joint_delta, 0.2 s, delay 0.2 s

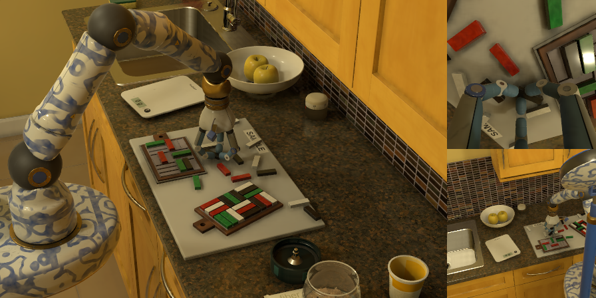R joints -3 29 16 102 -10 51 -100, 507 115 19, 0 -1 -100, -54 84 0, 14, tips 0 -14 132, 14 7 133, -14 7 133. Torso joints 525. Base. Camera 12 -1372 1056, 27 79 -54, 94 -33 -1

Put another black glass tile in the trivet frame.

R487428495564526504583498t500500500i498500499m502500499 B500500500
